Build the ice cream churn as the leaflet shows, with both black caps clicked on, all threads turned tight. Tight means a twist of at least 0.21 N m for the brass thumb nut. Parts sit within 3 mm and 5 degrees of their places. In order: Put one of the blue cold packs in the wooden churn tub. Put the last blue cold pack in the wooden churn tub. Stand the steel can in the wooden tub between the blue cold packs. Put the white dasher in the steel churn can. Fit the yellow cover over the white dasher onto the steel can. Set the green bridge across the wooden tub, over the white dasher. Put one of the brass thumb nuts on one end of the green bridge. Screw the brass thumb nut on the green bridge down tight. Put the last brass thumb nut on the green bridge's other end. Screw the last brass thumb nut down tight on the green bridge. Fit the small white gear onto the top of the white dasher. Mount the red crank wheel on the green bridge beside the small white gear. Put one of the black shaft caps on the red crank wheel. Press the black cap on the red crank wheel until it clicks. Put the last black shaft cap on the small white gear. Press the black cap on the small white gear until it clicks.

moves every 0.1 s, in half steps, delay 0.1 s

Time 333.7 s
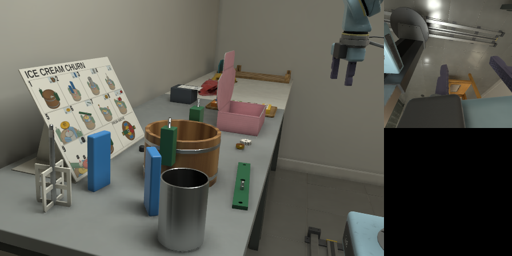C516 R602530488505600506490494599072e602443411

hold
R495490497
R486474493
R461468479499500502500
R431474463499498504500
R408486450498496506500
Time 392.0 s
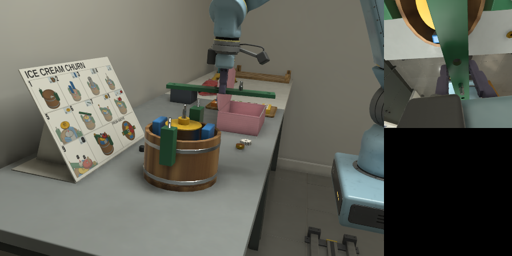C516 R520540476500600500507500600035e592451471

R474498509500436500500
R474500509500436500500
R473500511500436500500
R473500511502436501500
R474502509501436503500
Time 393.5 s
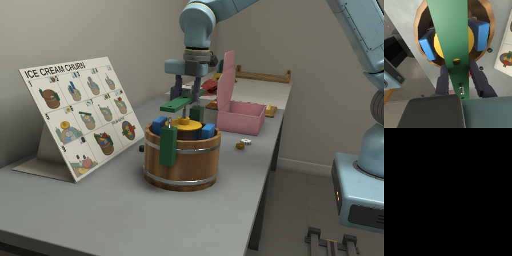C516 R503547482500600500404500529035e577460482

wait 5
R500502500
R500508500
R500514500500498500500
R500518500
R500520500
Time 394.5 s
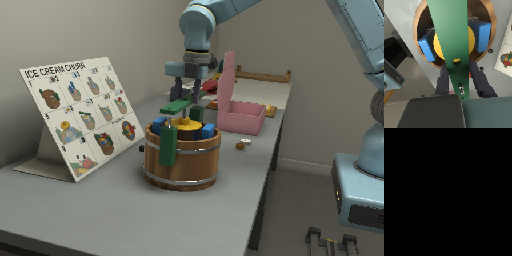C516 R504549482500600500404500528035e576460482

R500522500
R500522500
R500522500
R500518500
R500514500
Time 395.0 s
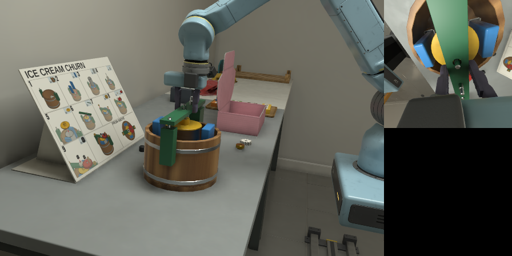C516 R503555482500600500404500528035e573462483

R500508500
hold
hold
R500500500500500500515
hold
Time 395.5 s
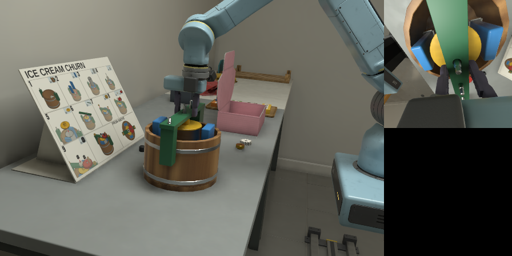C516 R503557482500600500404500528035e572463483

hold
hold
hold
hold
R502490501
R504470501
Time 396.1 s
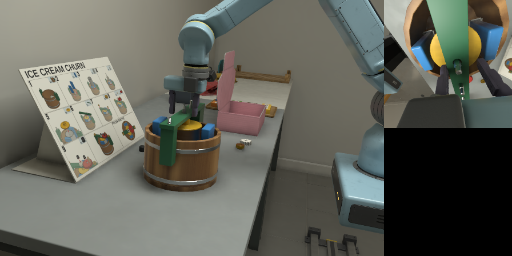C516 R503557482500600500404500528050e572463483

R516450516499498502500
R534438542500492500500e550464512
R554444573500484500500e559462523
R568466592500478500500
R574486601500474500500
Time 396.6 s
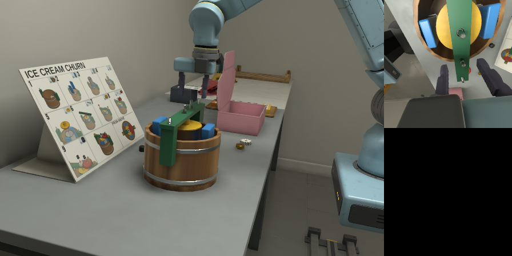C516 R509546488500600500403500524050e583456486

R576494605500472500500
R578502603501472498500
R578510603501472498500
R576524602501472498500
R572542597500472500500
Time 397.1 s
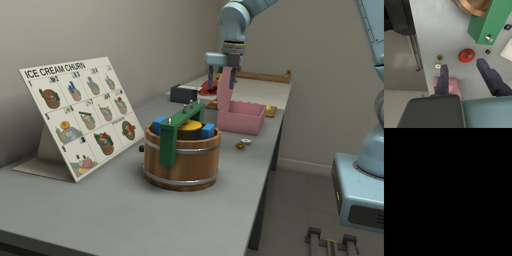C516 R531544519500600500400500496050e597450496

R563568586500472500500
R553590572500472500500
R541606557501472498500
R528616541501472498500
R519616525500476500500e447552561
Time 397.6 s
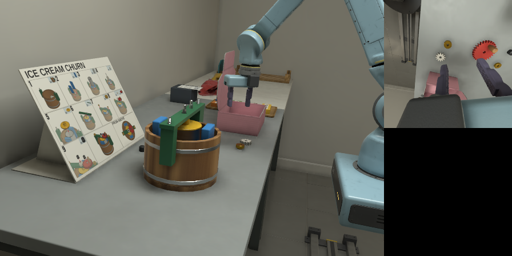C516 R548564541500600500405500470050e595454511

R512612515500482500500e451556558
R504590508500490500500e462552552
R502564501500496500500
R501536498
R500514500
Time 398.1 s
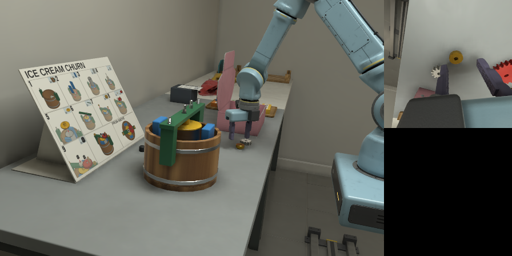C516 R550591545500600500410500456050e584468526

hold
hold
hold
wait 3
R500508500499500502490
R500516500
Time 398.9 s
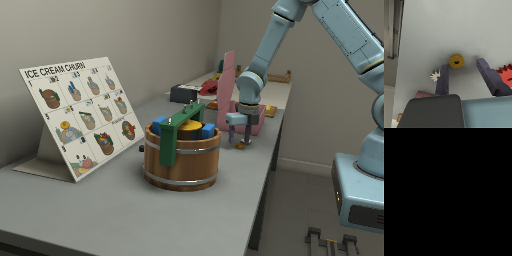C516 R550592545500600500410500456050e583469526

R500522500500500500500
R498522499
R497516498
R497508498
R498504499
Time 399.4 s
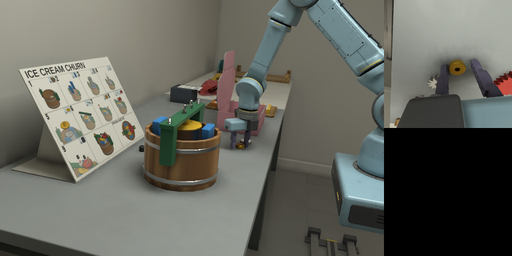C516 R550597545500600500410500456040e580472528

hold
hold
hold
R500498500500500500480
hold
R500500500
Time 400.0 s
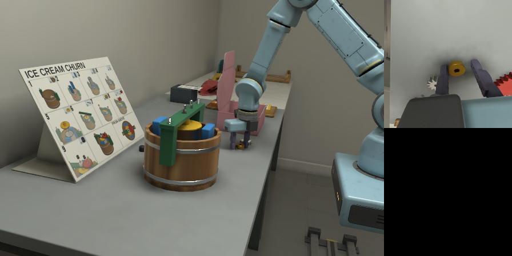C516 R550598545500600500410500456038e580473528

hold
hold
hold
R500488500
R500468500500500500490
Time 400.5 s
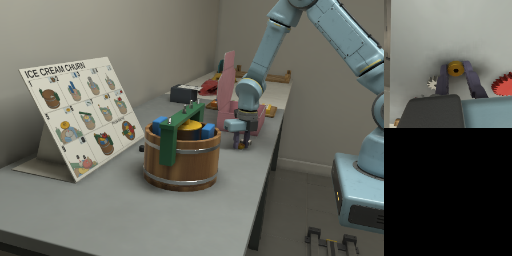C516 R550598545500600500410499456027e580473528

R498438499500498500500
R498410496500496500500
R493390488500492500500
R487380479500486500500
R476382467500480500500e549448439
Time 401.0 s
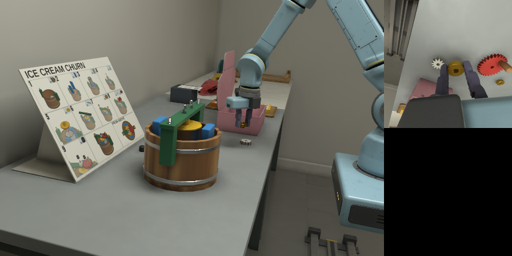C516 R549575543499600500412499452027e591461521

R466388450501476498500
R455402434499476497500
R448418424498476499500
R441436412500476500500
R434450402500476500500
